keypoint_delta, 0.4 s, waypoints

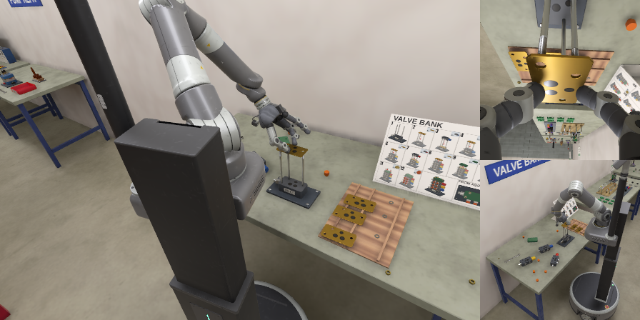R 117 616 924, 47 81 -35, 61 -1 79, 34, tips 0 -29 176, 30 94 177, 0 28 179, -30 94 176. Base. Camera 860, -7 59 81, 99 12 0

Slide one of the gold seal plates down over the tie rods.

R500507500512499510494499487t500514496i500500500m500479493 B500500500
